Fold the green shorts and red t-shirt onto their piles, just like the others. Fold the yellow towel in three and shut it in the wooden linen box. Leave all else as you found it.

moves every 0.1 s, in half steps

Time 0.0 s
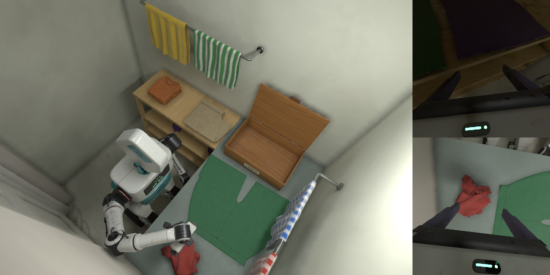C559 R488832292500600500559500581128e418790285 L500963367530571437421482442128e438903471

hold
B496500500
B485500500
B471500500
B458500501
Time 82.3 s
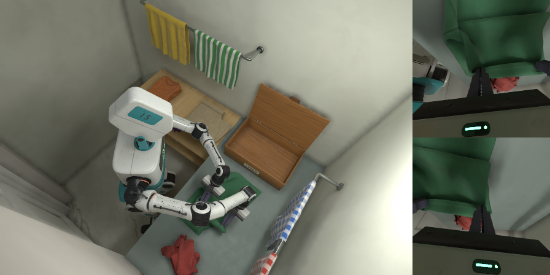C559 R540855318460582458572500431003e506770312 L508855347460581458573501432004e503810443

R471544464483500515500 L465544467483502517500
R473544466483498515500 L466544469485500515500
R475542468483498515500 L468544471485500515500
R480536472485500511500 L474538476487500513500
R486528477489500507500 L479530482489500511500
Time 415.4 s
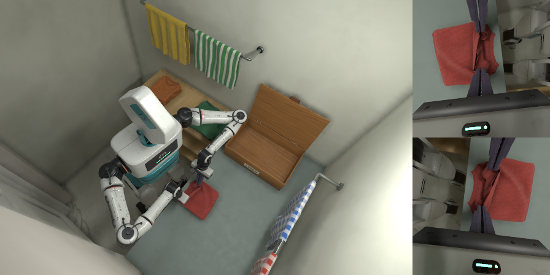C559 R483866358518598513581493441003e430779290 L504866381490596475419507559004e559790454

L502500498
hold
hold
R500500500500500500531 L500500500500500500531
hold
hold
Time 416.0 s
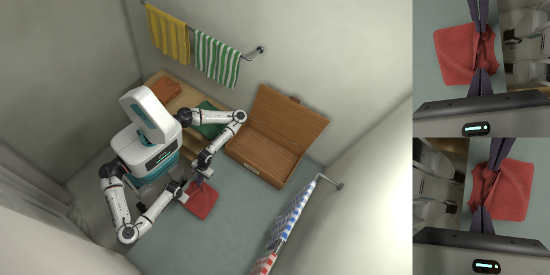C559 R483866358518598512580493441011e430779290 L505866380490596475419507559004e559790454

hold
hold
hold
hold
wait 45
R500500502502500502500 L498500502500500502500
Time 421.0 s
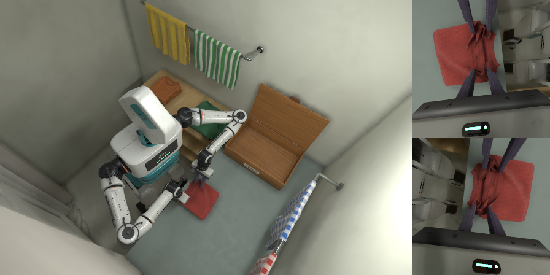C559 R483866358517598512580493441034e430779290 L505866380490596475419507559035e559790454

R498502504504500502500e502496502 L496500502502500504500
R495504508508500505500 L492502503503500508500
R495504512511500507500 L486504503503500512500
R493504515513500511500 L482504505503500514500
R486504519515500513500 L477504510505500518500
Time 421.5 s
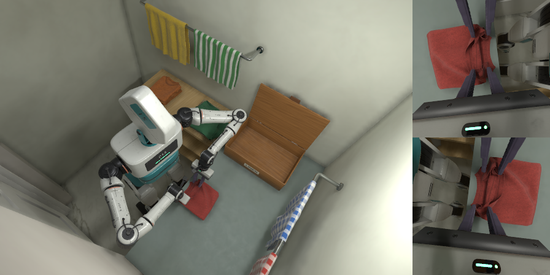C559 R481867361510597521581505441034e430780290 L501866382480595478419497559035e559790456

R480506522515500513500 L468506517508500521500
R476508524513500513500 L462508521510500519500
R474508526511500513500 L460510523510500519500e500504498
R474506526511500513500 L462508525510500519500
R480500518511500511500 L470500520509500515500
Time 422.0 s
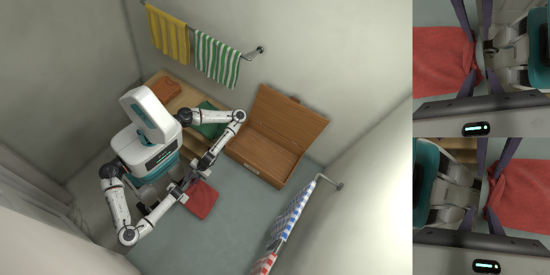C559 R475869367499595532579520442034e430785290 L492868387464592486421478558035e558792457

R487490509507500509500 L481492512507500513500
R496476502 L494478503505500506500
R504464496 L504466498502500500500
R507458493498500500500 L508458495500502496500
R507456491 L510458495500502496500
